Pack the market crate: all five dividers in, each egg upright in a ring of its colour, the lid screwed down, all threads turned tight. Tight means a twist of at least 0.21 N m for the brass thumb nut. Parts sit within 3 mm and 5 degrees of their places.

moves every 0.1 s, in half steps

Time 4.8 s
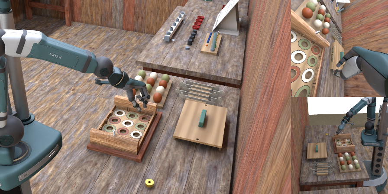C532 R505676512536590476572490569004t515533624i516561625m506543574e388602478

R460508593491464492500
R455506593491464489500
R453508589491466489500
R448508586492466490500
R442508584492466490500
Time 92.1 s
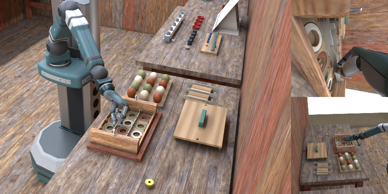C532 R481701514490568427595483472000t515542624i517554625m506545563e417621621

hold
hold
R499502502
R499506502
R500508500
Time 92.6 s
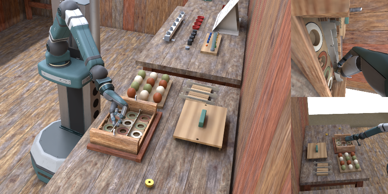C532 R481701514490568427595483472000t516541624i517554625m506545563e417621621

R500510500
R500508500
R500508500
R500508500
R500506500
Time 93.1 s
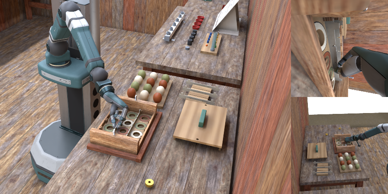C532 R481704514490568427595484472000t515541624i517554625m506545563e417622620

R500506500
hold
hold
hold
hold
R500500500
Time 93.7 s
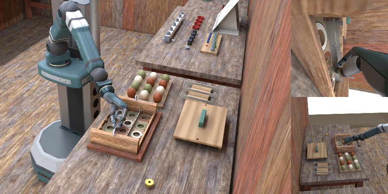C532 R481704514490568427595483472000t515541624i517554625m506545563e418622620

hold
hold
hold
R500500500
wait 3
Rt503508498i501491497
Rt501503499i500496499
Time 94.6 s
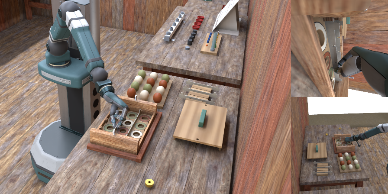C532 R481704514490568427595484472000t515541624i517554625m506545563e417622620

Rt500499500i500501500
Rt500497500i500503500
Rt501496500i500505500
Rt501496500
Rt500496500m500500502
